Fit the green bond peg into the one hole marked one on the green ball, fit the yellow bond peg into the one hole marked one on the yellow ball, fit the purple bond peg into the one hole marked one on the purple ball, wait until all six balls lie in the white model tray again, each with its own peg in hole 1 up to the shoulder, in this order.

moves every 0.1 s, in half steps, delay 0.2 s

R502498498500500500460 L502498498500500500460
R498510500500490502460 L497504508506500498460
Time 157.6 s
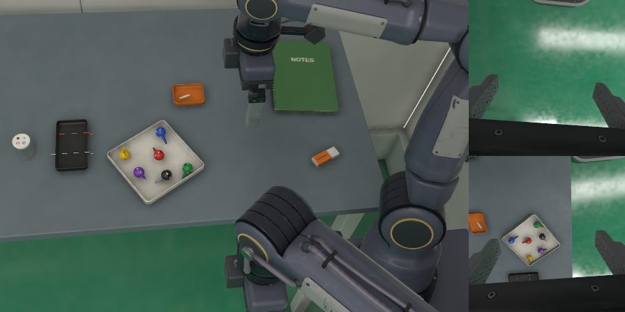C558 R522695403500600500513500401110e600642393 L524704320500600500513500401110e583642267

R492530501502474502460 L488512525516500497460
R481558507502452502460 L474524550529500494460
R471586510502430504460 L460534571541500491460
R467602511503416506460 L451542586551500488460
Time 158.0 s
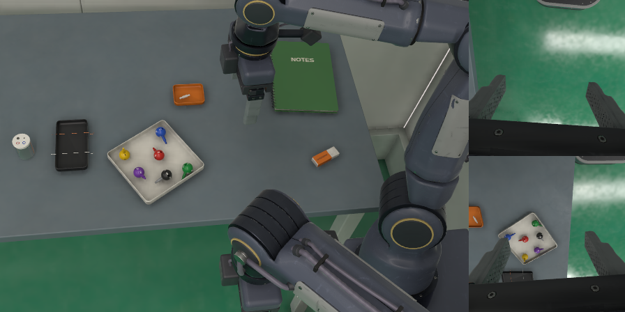C558 R521700403499600500525501403079e599642393 L522706323502600507513507401086e581643267

R465606511505412506467 L451542588553500488460
R467602511505414506500 L451540588555500488500
R467600511506416504500 L450538590555500488500
R467600511508418505500 L449536588553498490500
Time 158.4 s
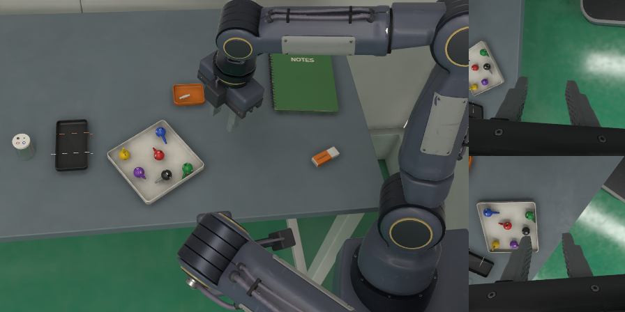C558 R513721406496600501574504433031e593643395 L512714340510591540515538409036e569648269

R465602511508414505500 L453534584551498490500
R465604513508412505500 L453534580553500490500
R465604513510412505500 L451532582553500488500
R469592510510424505500 L447534584555500488500
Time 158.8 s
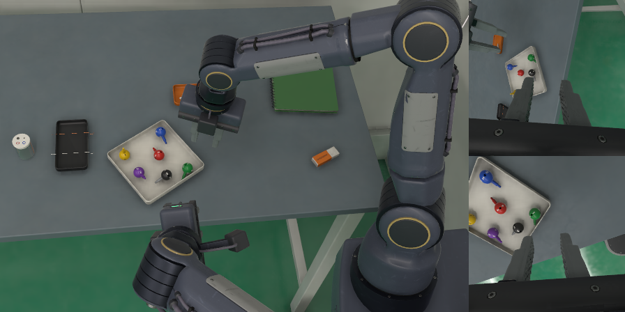C558 R506742409492600502599508487031e581646398 L502722358516571569520566428030e554660269

R477566506508444505500 L449532584553500488500
R488538503504464504500 L456528571549498490500
R496514502 L468520552537498493500
L481510531522498498500
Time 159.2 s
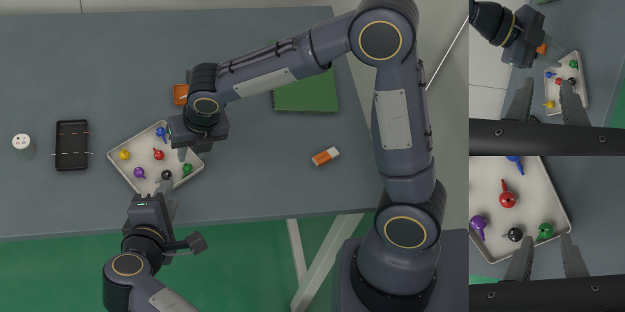C558 R500759411489599503593509535031e569652403 L491729376521540589526586456030e537681272

L495502514510500499500
R502498498
L502498498
hold
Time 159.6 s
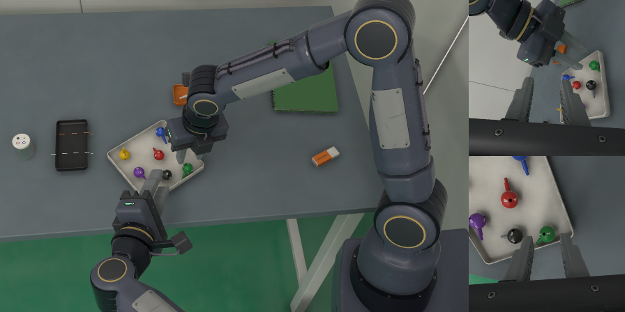C558 R499760411488599502592510539031e568653404 L487732381522526594529590468030e531694275

hold
R502496498 L504498498
R504496496 L506498497
hold
hold
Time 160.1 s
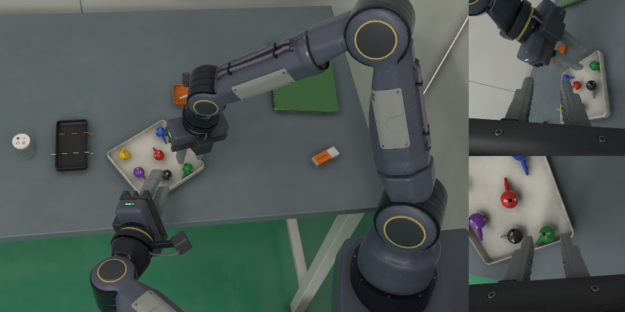C558 R499760411488599502592510538031e567653404 L488732381522526594529590468030e531695275

hold
R500506500
R498514500
R498526500500502500500
R498532500
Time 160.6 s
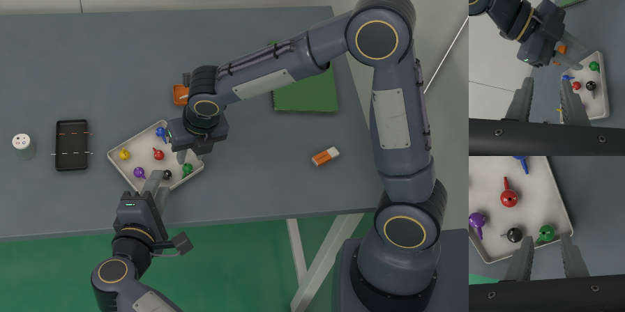C558 R499761411488599502592510538031e567653404 L488732381522526594529590468030e531694275

R498532498
R498524498
R500518498
R500512500
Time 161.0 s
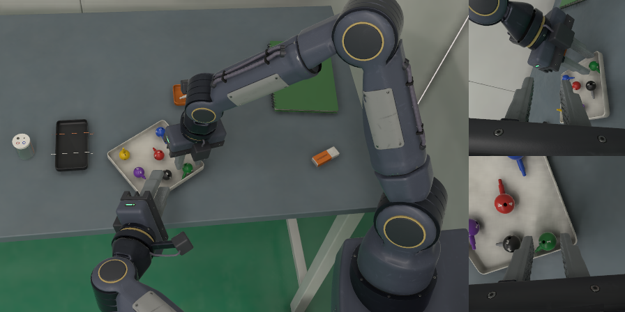C558 R498767411488599502592510538031e563655405 L488732381522526594529590468030e531694275

hold
hold
hold
R502496498502500500470
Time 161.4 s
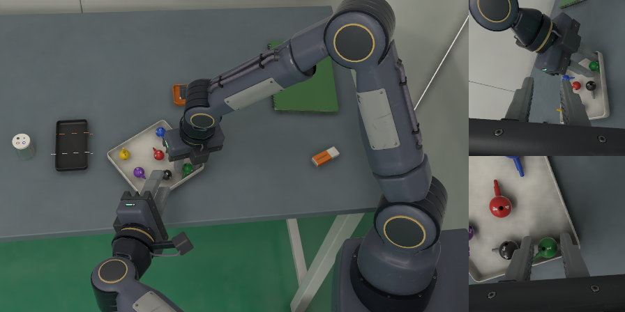C558 R498770411488599502592510538031e561657406 L488732381522526594529590468030e531694275

R502498498
hold
hold
hold
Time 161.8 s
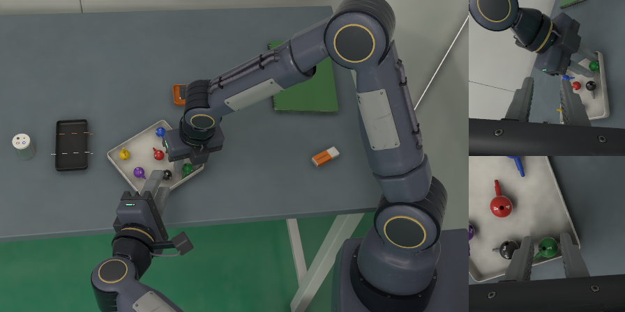C558 R498770411488599503592510538028e561657406 L488732381522526594529590468030e531694275

hold
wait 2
R502484500 L502496498505504518485
R500470500498500500500 L502496496511510541500
R496448498492498497500 L502496494515518565500
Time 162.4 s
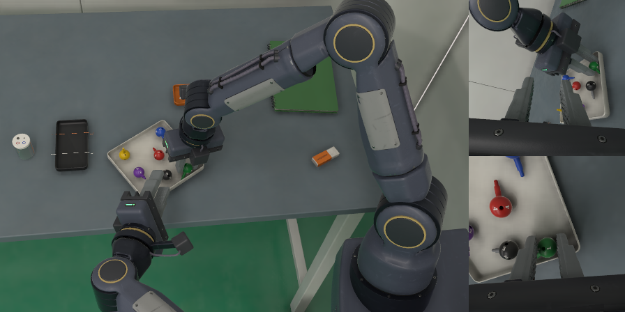C558 R498770411488599503592510538022e561657406 L488732381522526594528591468030e531694275

R493438493482496495500 L502498494517522582500
R491436487471494490500 L502496494520526594500
R490442479459492485500 L502496494524528602500
R488446473453490482500 L502496494524530602500
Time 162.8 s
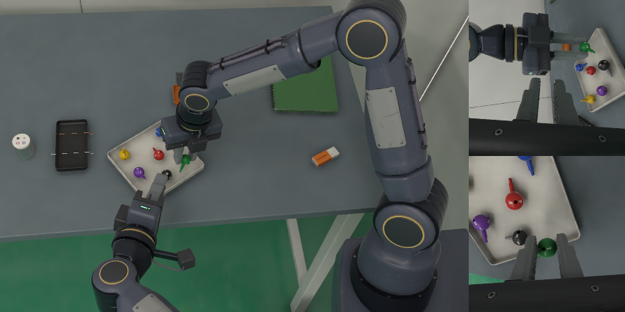C558 R497759411491599495592510538022e565655406 L488731381521526594478595479015e530696273

R486444473449488484500 L501498492523530606500
R488440473447488484500 L502496494523530606500
R490442473449488484500 L502496494524528602500
R492452477459492487500 L502496494524528600500
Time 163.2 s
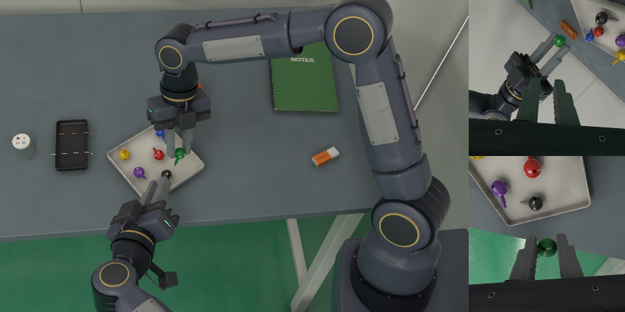C558 R494748406504593463590513541022e562660411 L488731380521526594417556503015e529699270

R495468486473494492500 L503496492522526596500
R499482492 L503496492522526598500
L504496494522528602500
L502498494524528604500
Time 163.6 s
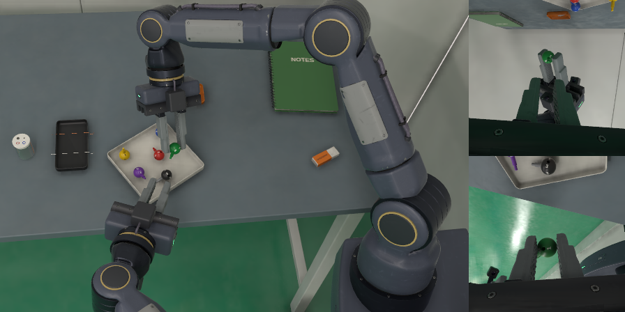C558 R492740403513580441589517543022e556667416 L488730379522526594404488525015e528703266

L504498498522528598500
L505502512518520576500
L510506531512514551500
L514510547506508527500
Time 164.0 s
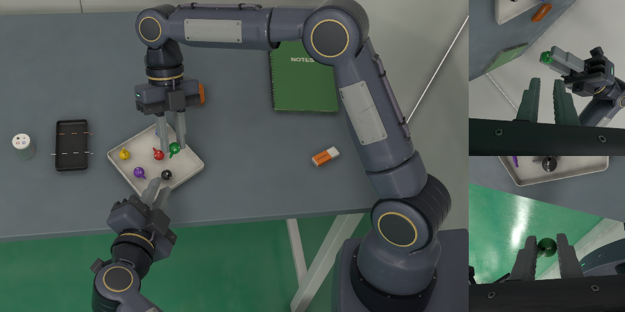C558 R492739403514579441589517543022e556668416 L488730378522526594441427534015e527708264

L516514555
L514512547
L511508535
L507502517
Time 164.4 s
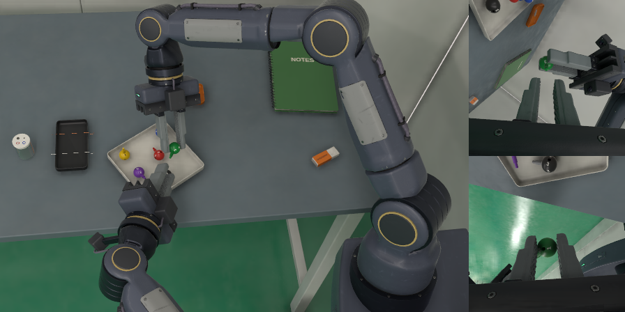C558 R492739403514579441589517543022e556668416 L490733387522526594456417534015e527711271

hold
hold
hold
L504502504503502512500
L507506515506506525500
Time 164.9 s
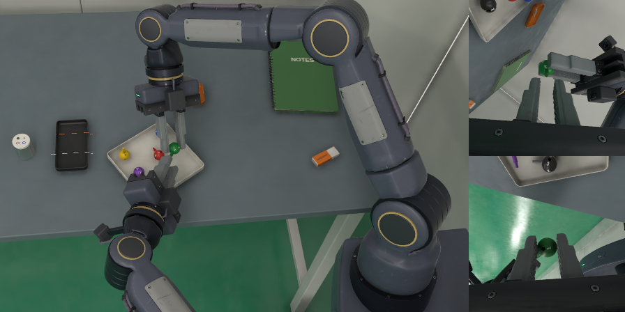C558 R492739403514579441589517543022e556668416 L491734392522526594456417534015e527712275

L508508523506508525500
L510508527505506518500
L508506525501502510500
L507504517
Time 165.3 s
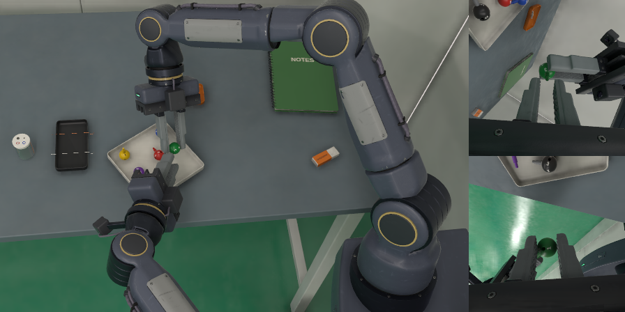C558 R492739403514579441589517543022e556668416 L491735394521526594466412532015e527714277

hold
L504500500
hold
L502498498500500500485
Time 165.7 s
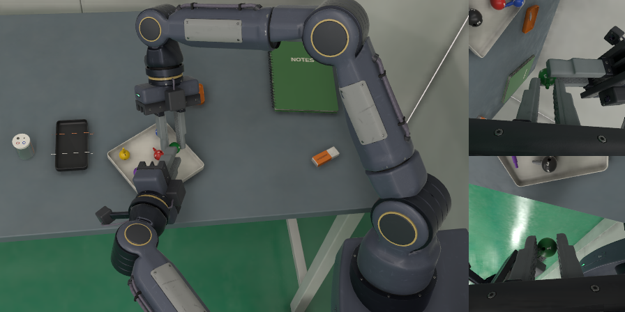C558 R492739403514579441589517543022e556668416 L492737399521527594472410532015e528715281

hold
hold
hold
hold
hold
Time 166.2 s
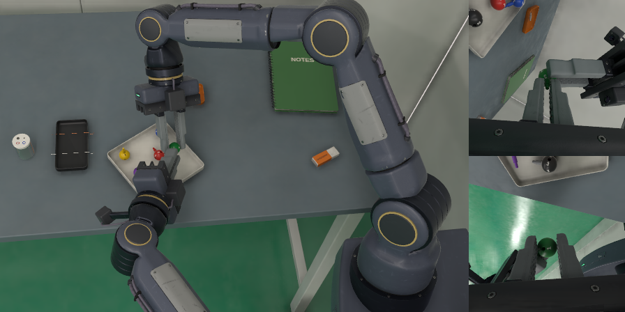C558 R492739403514579441589517543022e556668416 L492737399521527594472410532005e528715281

hold
hold
R502498498500500500515
R502498498500500500511
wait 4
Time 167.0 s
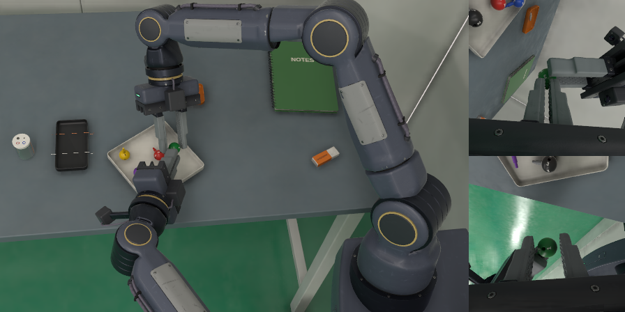C558 R492739403514579441589517543036e556668416 L492737399521527594471410532005e528715281

hold
hold
R502494500
R502490502500502500500
R502488506498510500500 L502498498499498490500
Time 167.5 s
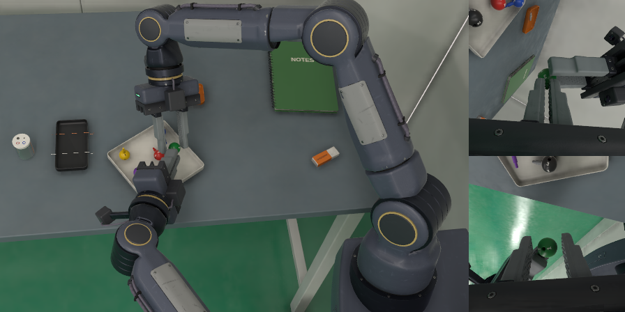C558 R492739403514579441589517543033e556668416 L492737399521527594471410532005e528715281

R501486508494520498500 L502498498494492473500
R503486506490536495500 L502498500488486447500
R506488502485552493500 L502496500482478422500
R510490501481562488500 L500496498478474404500
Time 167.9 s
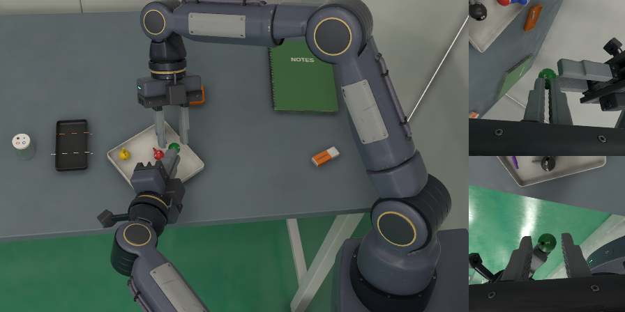C558 R492737404509578437593516533033e557667417 L492737399521527594459415533005e528714281

R508492501477560488500 L500494498478472400500
R506492500479552490500 L498496500478470400500
R506494502483538493500 L500498500478472406500
R504496500488522495500 L500498500480474406500
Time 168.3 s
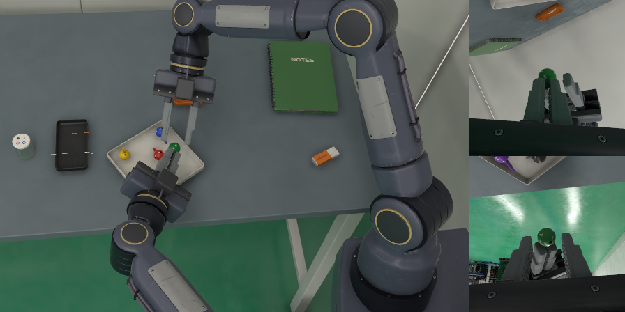C558 R493736405486568428599511491033e565663418 L492736399522526594411466530005e528711283

R502498500494510498500 L500496498480474402500
R502498498 L500496498478472398500
L500496498476472400500
L500498500479474408500
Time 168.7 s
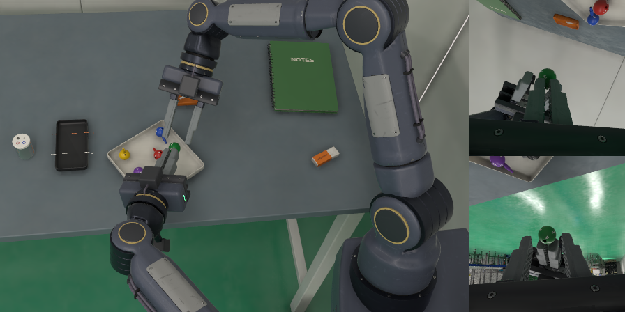C558 R493735405478563426597506476033e569661418 L491736399522526594407534512005e529708285

L500498500484480430500
L500498498491488457500
L502496498495494482500
hold
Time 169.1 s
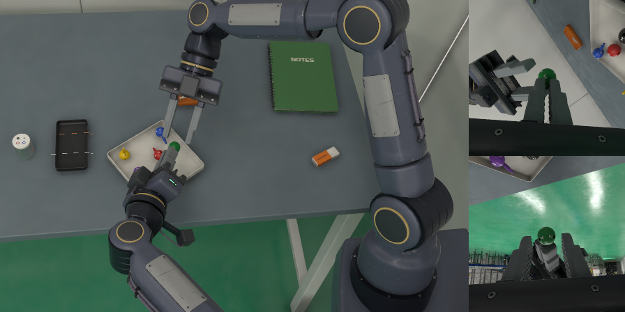C558 R493735405478564426597506476033e569661418 L491736399521526594440580491005e530706286

L504498498500500500500
hold
R502500496
R500502494
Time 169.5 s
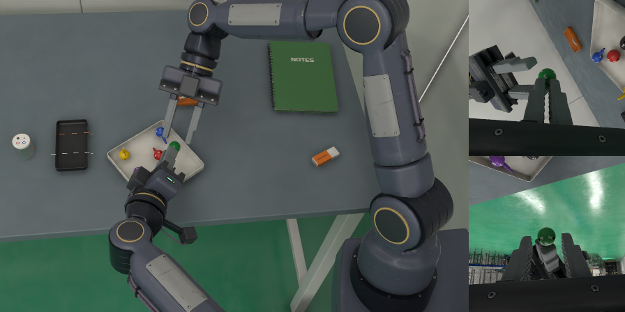C558 R493735405478564426597506476033e569661418 L491736399521526594445583489005e530705287

R499506490500498500500
R497510484
R497512484500496500500
R499510486
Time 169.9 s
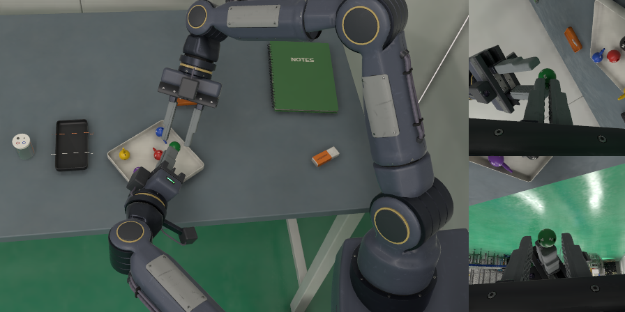C558 R493736404478563426597506477033e569662418 L491736399521526594445583490005e530705287

hold
hold
R502498498
R502498498500500502467
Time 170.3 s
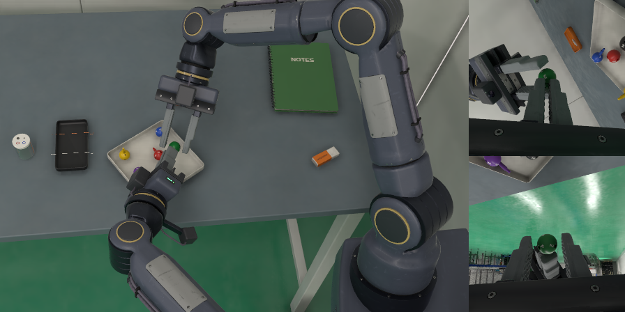C558 R492738402479563425597506478033e567663418 L491736399521526594444583490005e530705287

hold
hold
hold
R502498498
hold
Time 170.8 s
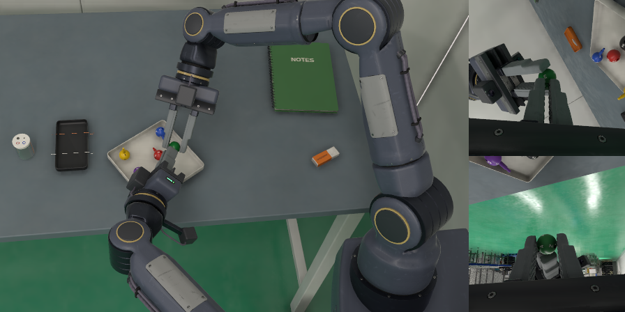C558 R492738402479563425597507478023e567663418 L491736399521526594444582489005e530705287

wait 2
L501496492
L499494484
L498492476
L497488468
L495488463
R502498500498504494500 L496490470
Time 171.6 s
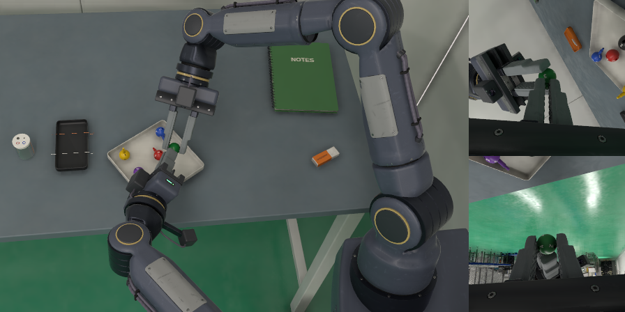C558 R492738401479563425597507479022e567663418 L490736398521526594444582489005e530705285

R502498498492524471500 L499494482
R502498498484546445500
R502498496478562426500
R502498498477572416500
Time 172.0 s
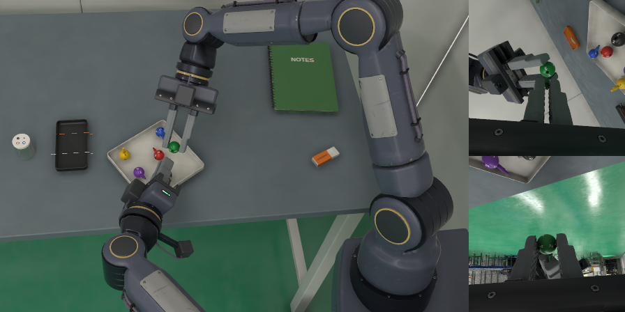C558 R492739402479563425596498472022e567663418 L489734392521526594444582490005e529703280

R502498498477572414500
R502496498477570416500
R502498498477570416500
R502498498477572414500
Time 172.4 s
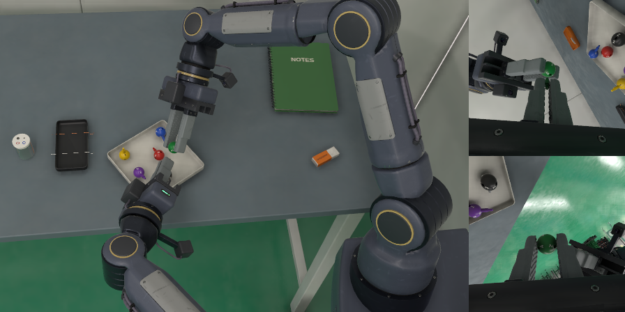C558 R492738402479563425557446438022e565661415 L489734392521526594444582490005e529703280

R502498498477574412500
R502498498475574414500 L502498496
R504498498477572416500
R504498498477570416500
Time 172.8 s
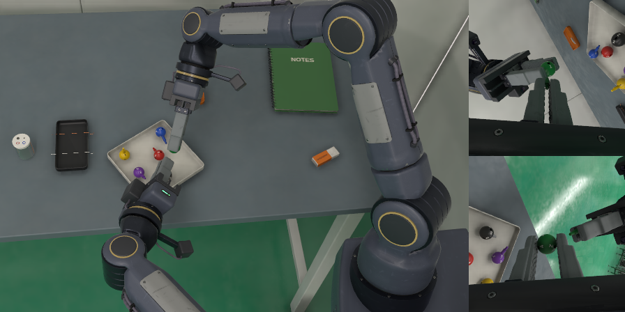C558 R492738402480563425481423440022e563660413 L489734392521526594444583490005e529703280

R502498496477572416500
R500498498477572416500 L502498500
R502498498477570418500 L504498502
R502498498482560430500 L505500506
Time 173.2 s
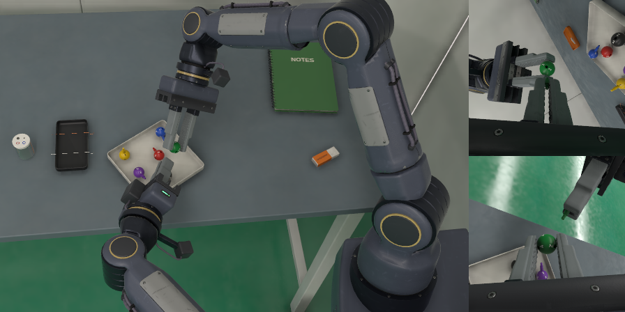C558 R492738402479563425418447478022e561660410 L489734392521526594444583490005e529703280

R502498498488538455500 L505502512
L505502514
L507504515
L505502510
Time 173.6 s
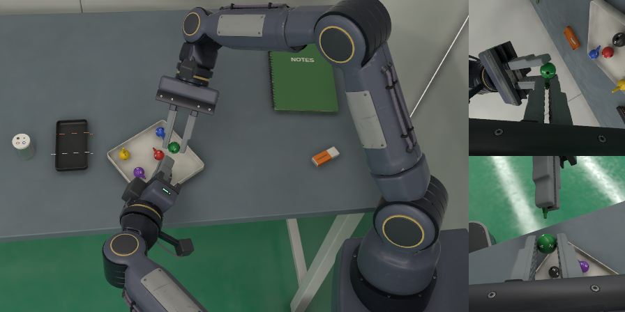C558 R492738402479563425403492521022e559659408 L489734393521526594444582490005e529703281

hold
hold
hold
L504498502
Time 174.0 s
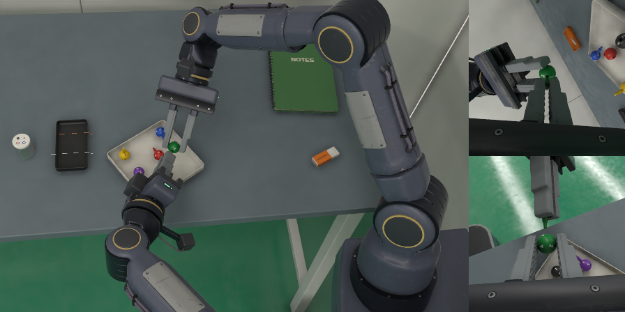C558 R492738402479563425403494522022e559659408 L490735396521526594444583490005e530704284

L504500504
L503500506
L503500506
L505500508
L505502508
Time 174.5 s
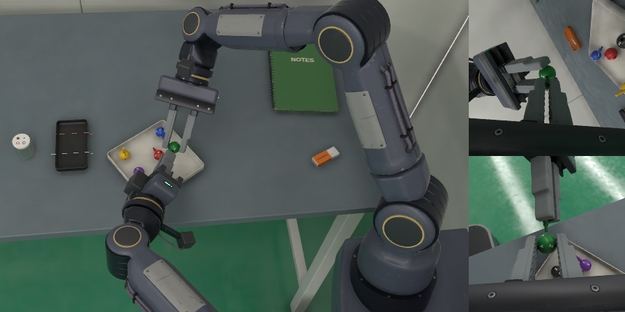C558 R492738402479563425403493522022e559659408 L490735397521526594444583490005e530705285

L505502512
L507504517
L508504519
L508504519
